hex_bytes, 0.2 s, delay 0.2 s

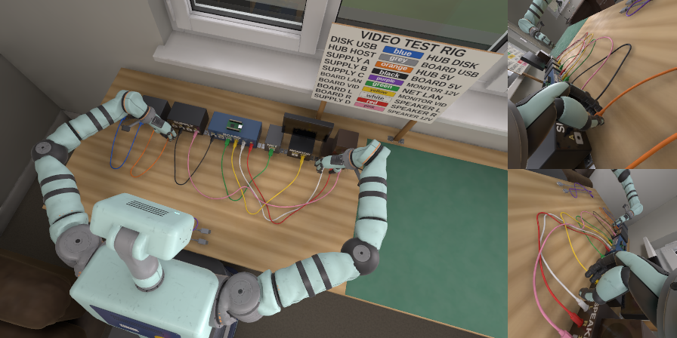R 238 928 371, 2 100 6, -97 0 26, 20, tips 13 23 104, 20 56 105, 6 56 106. L -344 996 542, 1 100 2, -94 0 33, 5, tips 12 -29 105, 21 -46 105, 7 -47 106. Base. Camera 1792, -1 93 38, 100 1 0

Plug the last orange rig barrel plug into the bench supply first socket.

800800800800800800C0680080080080080080080080080074E80D80B7FD8027C6FFF800800800800800800800800800800800800
